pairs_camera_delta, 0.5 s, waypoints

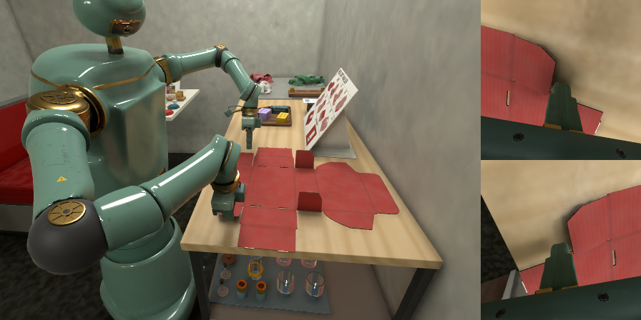R -28 147 670, 6 75 66, 14 -66 73, 0. L 36 -57 1023, -1 95 30, 17 -30 94, 0. Base. Camera 1300, -4 -87 -50

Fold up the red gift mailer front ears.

R: position x=+5 y=+4 z=+26 rotation rx=+9.6 ry=+1.1 rz=-1.7 | L: position x=-2 y=+24 z=-8 rotation rx=-9.3 ry=-0.3 rz=+1.4 | base forward=+0 left=+0 turn_left=+0.0
